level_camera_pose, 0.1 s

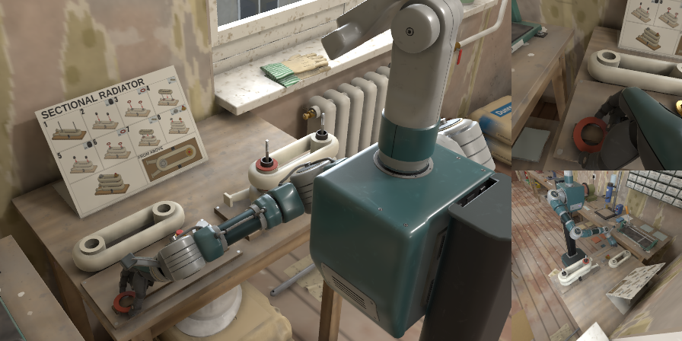R -295 933 806, -41 88 -23, -49 0 87, 35, tips 15 10 124, 15 77 125, 7 44 71, -10 40 63, -21 39 57. Base. Camera 941, -1 59 81, 100 1 0
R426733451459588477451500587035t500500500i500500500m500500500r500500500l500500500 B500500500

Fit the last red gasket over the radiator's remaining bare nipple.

R428726453459588478452500588021t500506500i500493499m500500497r500500498l501501497
